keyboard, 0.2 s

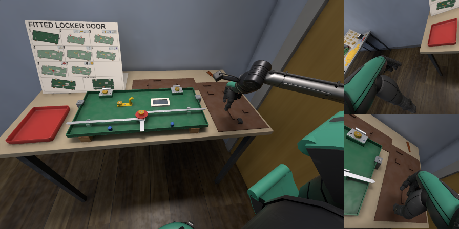R 252 381 465, 1 100 0, 16 -1 99, 24, tips 14 20 124, 15 75 126, 6 44 75, -10 40 66, -22 39 60. L -523 239 27, 0 100 1, 76 1 -65, 96, tips 15 12 123, 21 -106 124, 4 -106 125, -13 -107 122, -28 -104 102. Base. Head -30 40. Camera 500, 3 70 71, 100 -5 0

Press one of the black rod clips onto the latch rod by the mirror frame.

R> d48 f2 w3 q1
